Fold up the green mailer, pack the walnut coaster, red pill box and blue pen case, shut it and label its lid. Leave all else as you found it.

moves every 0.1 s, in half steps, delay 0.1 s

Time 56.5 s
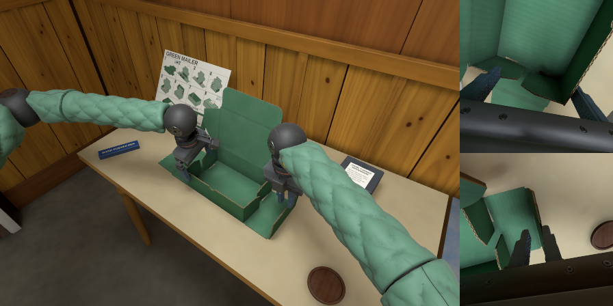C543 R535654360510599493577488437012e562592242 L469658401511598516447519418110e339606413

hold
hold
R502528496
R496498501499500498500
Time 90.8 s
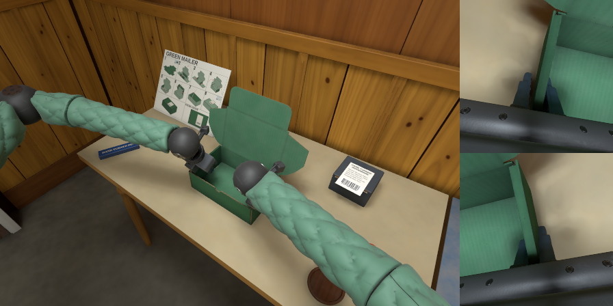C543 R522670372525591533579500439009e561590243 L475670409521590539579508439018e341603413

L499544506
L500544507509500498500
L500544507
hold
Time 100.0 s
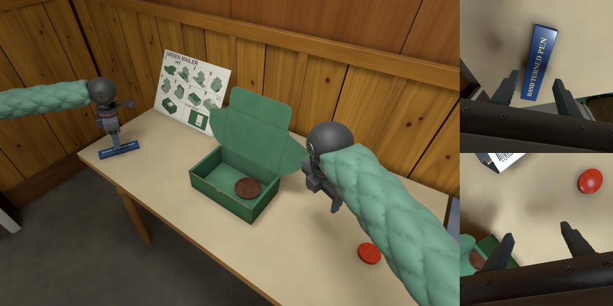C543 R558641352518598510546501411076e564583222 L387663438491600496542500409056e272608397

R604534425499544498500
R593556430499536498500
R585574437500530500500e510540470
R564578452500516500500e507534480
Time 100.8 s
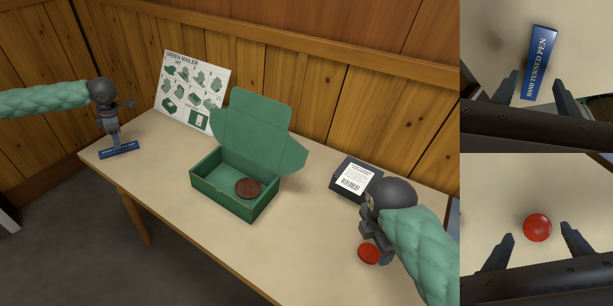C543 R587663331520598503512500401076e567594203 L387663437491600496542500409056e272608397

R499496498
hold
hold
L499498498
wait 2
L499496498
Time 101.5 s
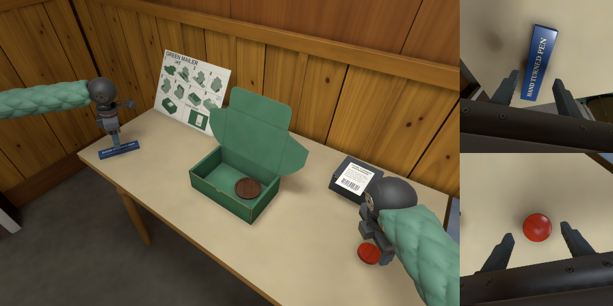C543 R587662331520598503512500401076e567594203 L387663438491600496542500409056e272608397

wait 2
R499518498
R500536497
R499544496
R499540496
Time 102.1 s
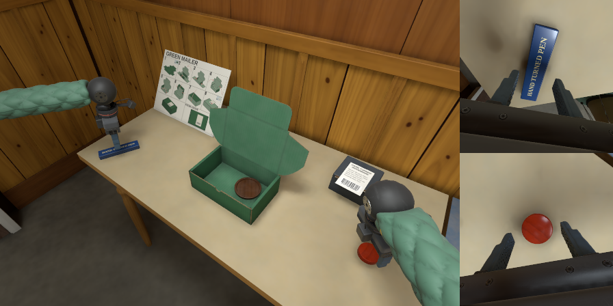C543 R587668331520598503512500401076e568596204 L387663438491600496542500409056e272608397

R499524498
R499508498
hold
R499496498500500500474
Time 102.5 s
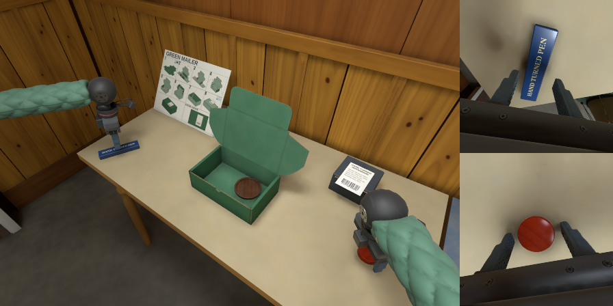C543 R587673331520598503512500401076e568598204 L387663438491600496542500409056e272608397

hold
hold
R500498497
R500494497
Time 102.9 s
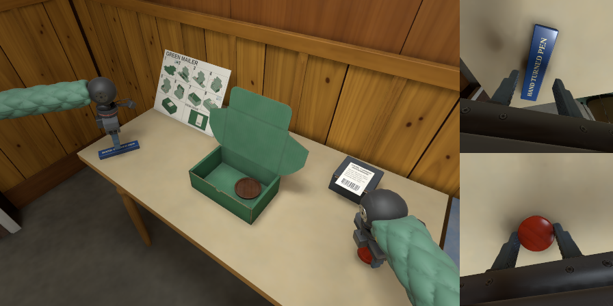C543 R587672331520598503512500401054e568598204 L387663438491600496542500409056e272608397

R500474497500500500495
R499450498e497480512
R499438498
R499440498
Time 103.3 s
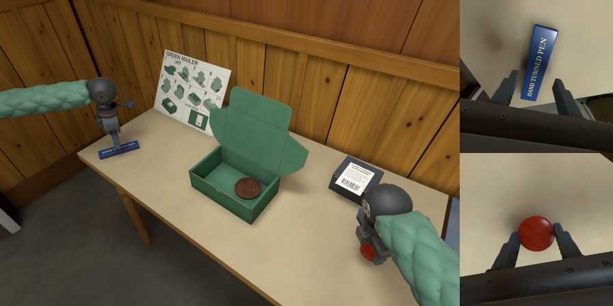C543 R587666331520598503512500401054e568596203 L387663438491600496542500409056e272608397

R499466498
R499486498
hold
hold
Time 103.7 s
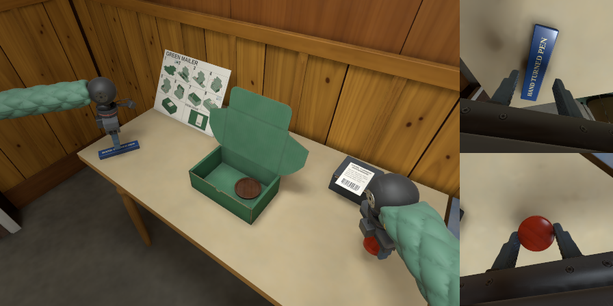C543 R587660331520598503512500401054e567593203 L387663438491600496542500409056e272608397

R473484518500496500500
R443472540500490500500
R417466559499484498500e495476566
R401466569500480500500e491472579
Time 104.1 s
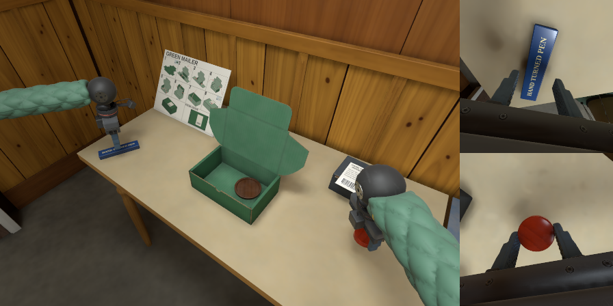C543 R577656338520598504519500402054e567590210 L387663438491600496542500409056e272608397

R397464572500478500500e488472584
R400466570500478500500
R404462569500476500500
R409462566500474500500
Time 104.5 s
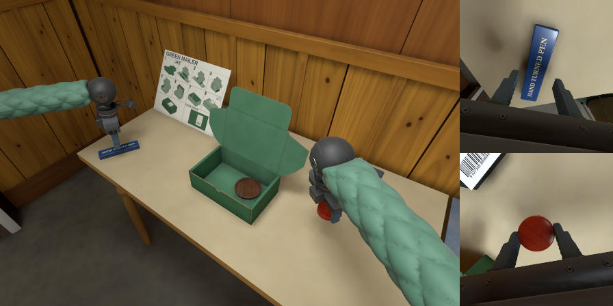C543 R555649354520598507535499406054e564584225 L387663438491600496542500409056e272608397

R405470566501472502500e479482586
R403480568501472502500e476484588
R401492572500472500500e474494595
R403504570500472500500e472504596
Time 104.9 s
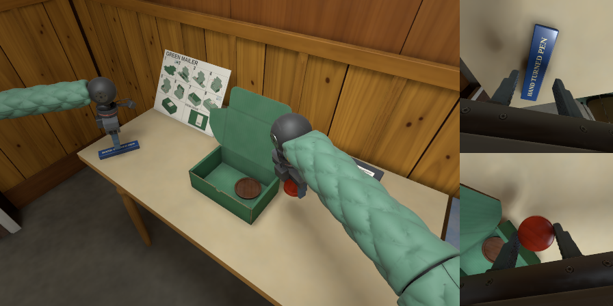C543 R534644369518598510554499416054e559580242 L387663438491600496542500409056e272608397

R395510573501472502500e468508601
R394514575501472502500e464510602
R397514572501474502500e461512599
R402516569503476500500e459516596
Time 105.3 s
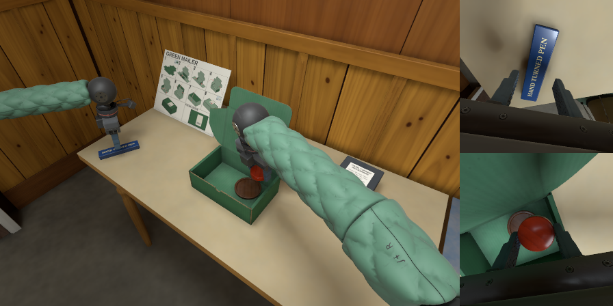C543 R512648386515598514570499429054e552580261 L387663438491600496542500409056e272608397

R402522569503478500500e454520599
R404526565503482500500e452524596
R427526550500490500500e459524578
R453532530e470526557
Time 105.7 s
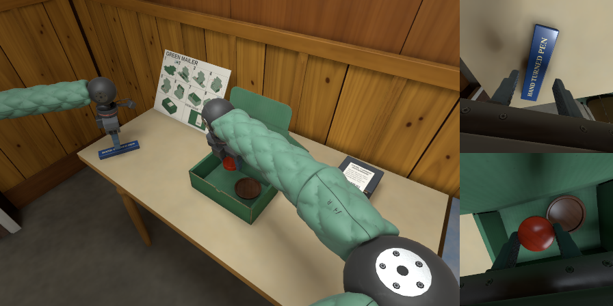C543 R492654400513598516578499438054e543583279 L387663438491600496542500409056e272608397

R482556516e484538539
R499582508e494552529
R505568504
R504536502
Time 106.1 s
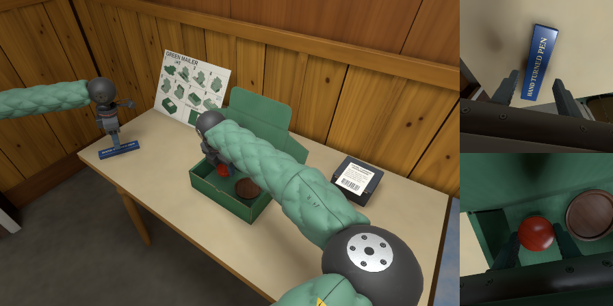C543 R490667403513598516579500438054e541588283 L387663438491600496542500409056e272608397

R503516500
R502512499503500500514
R502508499
R503502498500500500500
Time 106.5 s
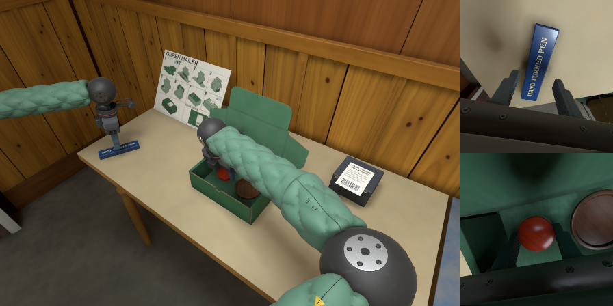C543 R491672403513598517579500438059e542592284 L387663438491600496542500409056e272608397

hold
R500490497
R496454495
R493414490
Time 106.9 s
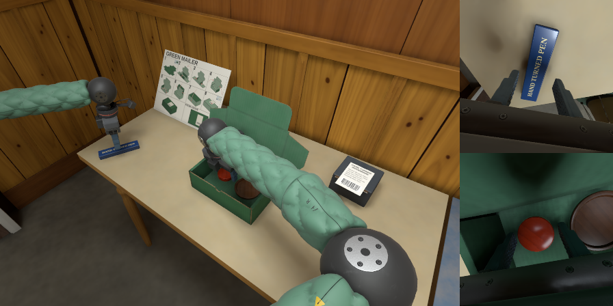C543 R491668403513598516579500438068e542590284 L387663438491600496542500409056e272608397

R491392484
R491394482500502503476e491456492
R504386482496516511500
R521374482491534522500
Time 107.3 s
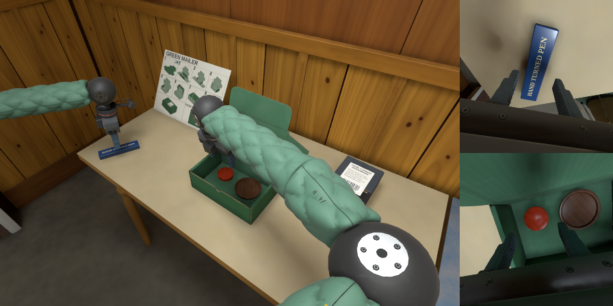C543 R490645400510598515576502435065e541579279 L387663438491600496542500409056e272608397

R544372475488548531500
R557380470488554537500e512486473
R572388463486560541500e518492467
R580402460486562541500e522502463
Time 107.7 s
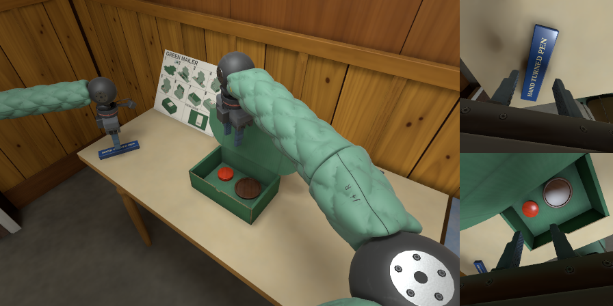C543 R499622395492599506548510413044e544575273 L387663438491600496542500409056e273608397

R592418456484564542500e528512457
R598432454484564542500e531520454
R608452454485566544500e536532448
R609476456486562541500e534538449
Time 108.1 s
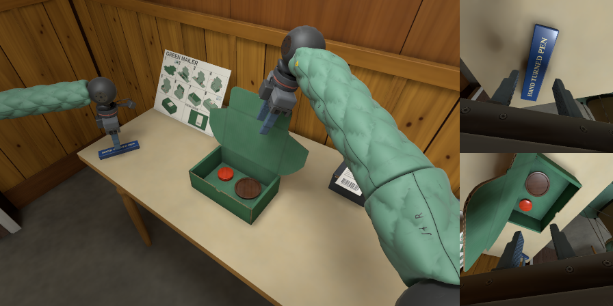C543 R522605385460591507492505400044e553577256 L387663438491600496542500409056e272608397

R607506463488558537500e532546453
R598532471491554534500e532552459
R589562479490550533500e529564466
R578580484490546530500e525566474
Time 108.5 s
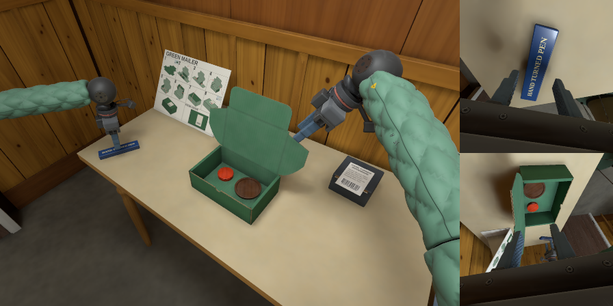C543 R544611379442579520454489412044e560587243 L387663438491600496542500409056e272608397

R556580491492536523500e518560481
R529560498496524515500e510544497
R506526501499510506500
R500506497
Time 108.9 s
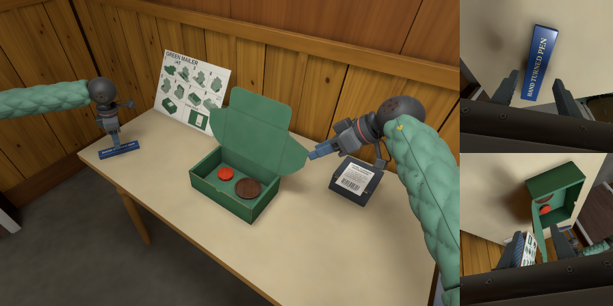C543 R552625379437573528440478423044e564595238 L387663438491600496542500409056e272608397

R498496497500500500500
hold
L502500499
L502516499
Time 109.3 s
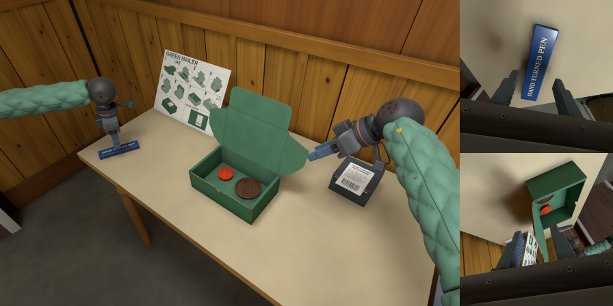C543 R552625379437573528440478423044e564595238 L387663438491600496542500409056e272608397

L502534499
L500542500
L500540500
L500522497
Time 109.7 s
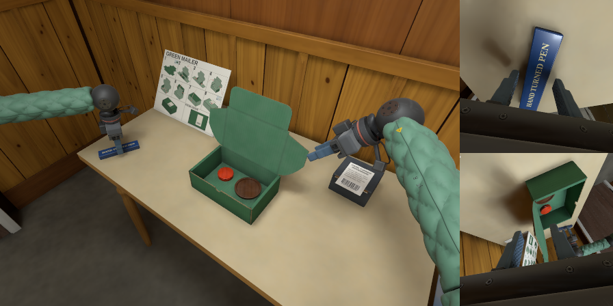C543 R552625379437573528440478423044e564595238 L387672438491600496542500409056e272611397

hold
hold
L500496497500500500474
hold
hold
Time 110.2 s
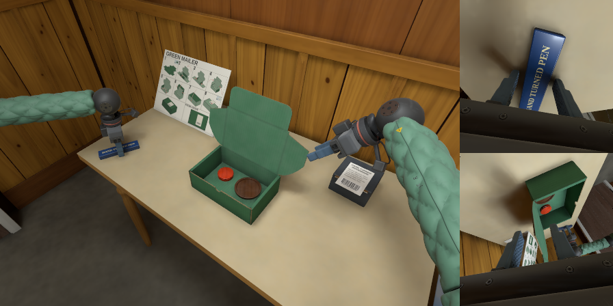C543 R552625379437573528440478423044e564595238 L387673438491600496542500409056e272611397

hold
L499492498
L499472498
L500450497e515484506
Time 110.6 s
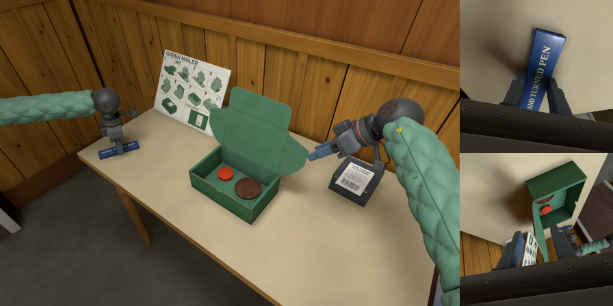C543 R552625379437573528440478423044e564595238 L387673438491600496542500409035e272611397

L502438496e515480506
L500440497e515484506
L499462498
hold
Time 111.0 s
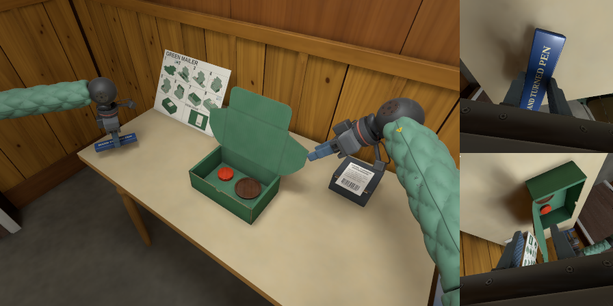C543 R552625379437573528440478423044e564595238 L387662438491600496542500409035e272607397

hold
hold
L534482479
L570466460
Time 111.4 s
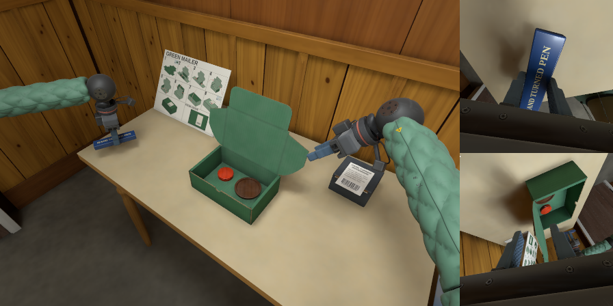C543 R552625379437573528440478423044e564595238 L387660438491600495542500409035e274607398

L596458445501506502500e582474536
L607456440502514499500e595470536
L612456436502522499500e605472536
L606458438500530500500e607474532
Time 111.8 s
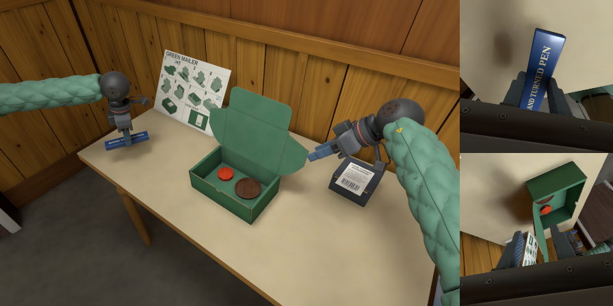C543 R552625379437573528440478423044e564595238 L409652427491600497535501407035e292600405

L606460438500536500500e612474529
L607460440502540499500e614478525
L608458441502544499500e616480521
L610458440500546500500e619478516
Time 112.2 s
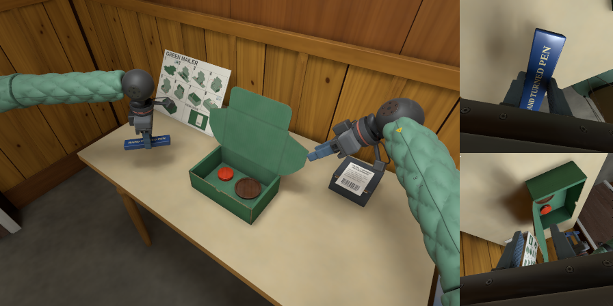C543 R552625379437573528440478423044e564595238 L429645415490600500513501401035e308596409

L613466438500548500500e627478510
L616472438500550500500e631482505
R499496498 L618480437500550500500e633490501
L613490438500548500500e629498496
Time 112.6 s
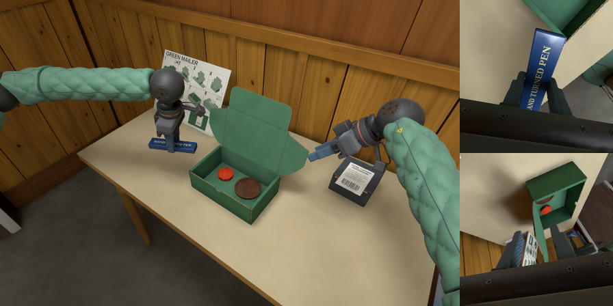C543 R552625379437573528440478423044e564595238 L454638403490599503477501403035e333590411

L607504443500544500500e621508492
L602518446499540498500e616516488
L581538455499534498500e597528490
L562554463499528498500e577536493
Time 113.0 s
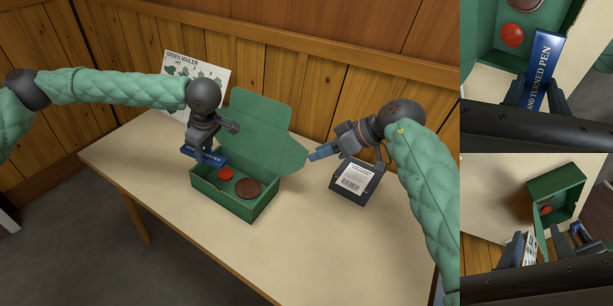C543 R552625379437573528440478423044e564595238 L481640389491599506443500418035e362590408

L539568478499522498500e555544496
L519580488500518500500e536552501
L506592495502512499500e521558504
L499592498e514556505
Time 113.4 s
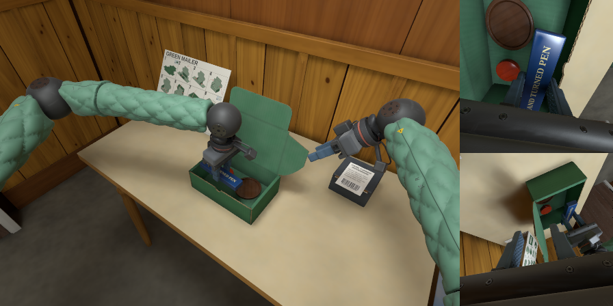C543 R552625379437573528440478423044e564595238 L488654385492599507432499427035e369596408

L497570500e512548503
L497534500e508528501
L497518500
L497516500500500500510
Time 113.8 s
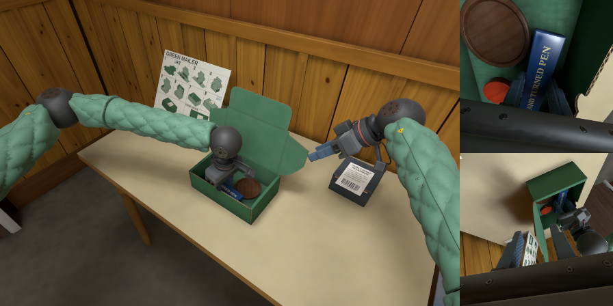C543 R552625379437573528440478423044e564595238 L489670384493599507430500429035e369604409

L497510500500500500508
hold
hold
L499490498
